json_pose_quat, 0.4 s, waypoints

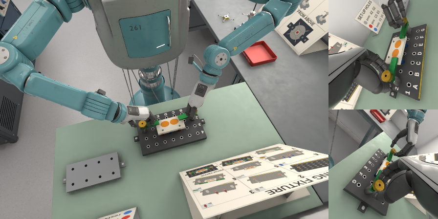R 455 -109 96, 0 -1 -100, 3 100 -1, 35, tips 15 22 124, 24 71 125, 7 72 125. L 452 102 95, -1 1 -100, -74 67 1, 35, tips 15 -21 124, 24 -72 125, 7 -72 126. Base. Camera 777 -79 719, -50 9 -86, 26 97 -4
{"right": {"position": [0.455, -0.109, 0.096], "rotation": [0.001, -0.015, -1.000, 0.003], "gripper": 0.035, "thumb": [0.015, 0.022, 0.124], "index": [0.024, 0.071, 0.125], "middle": [0.007, 0.072, 0.125]}, "left": {"position": [0.452, 0.102, 0.095], "rotation": [0.003, 0.408, -0.913, -0.005], "gripper": 0.035, "thumb": [0.015, -0.021, 0.124], "index": [0.024, -0.072, 0.125], "middle": [0.007, -0.072, 0.126]}, "base": [0.000, 0.000, 0.000]}

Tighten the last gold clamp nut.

{"right": {"position": [0.454, -0.109, 0.095], "rotation": [0.001, 0.374, -0.927, 0.001], "thumb": [0.016, 0.021, 0.124], "middle": [0.007, 0.071, 0.125]}, "left": {"position": [0.454, 0.102, 0.095], "rotation": [0.003, 0.730, -0.683, -0.002], "gripper": 0.036, "thumb": [0.016, -0.021, 0.124]}}
